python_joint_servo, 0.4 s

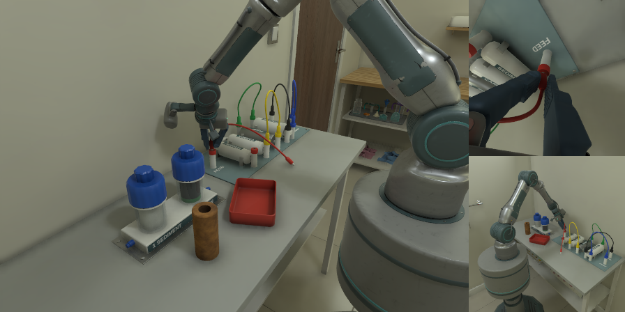R joints -35 37 102 -46 37 102, 581 263 98, 41 -23 -88, 50 86 1, 13. Torso joints 150. Base. Camera -206 664 508, 75 -48 -46, -54 -84 0
arm.servo_j([-0.620, 0.646, 1.786, -0.796, 0.644, 1.783])
arm.gripper.move(0.013)
torso.move(0.150)
base.move(0.000, 0.000, 0.000)

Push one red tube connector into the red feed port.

arm.servo_j([-0.615, 0.680, 1.791, -0.837, 0.610, 1.836])
arm.gripper.move(0.000)
torso.move(0.149)
